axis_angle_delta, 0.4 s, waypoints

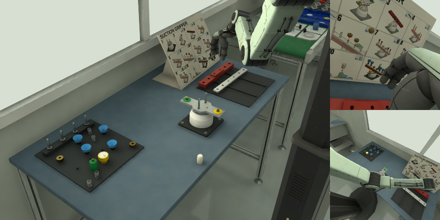R 613 -459 142, 0 0 -100, 93 -37 0, 56, tips 20 18 149, 31 94 150, 8 94 150, -13 49 80. Base. Camera -324 885 916, 58 -58 -57, -71 -70 -1

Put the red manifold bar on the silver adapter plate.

position: 0.0 0.0 -4.8; rotation: 0.03 0.02 1.00 2.0; gripper: 5.6; thumb: 0.0 0.0 0.0; index: 0.0 0.0 0.0; middle: 0.0 0.0 -0.1; ring: 0.0 0.0 0.0
base: 0.0 0.0 0.0
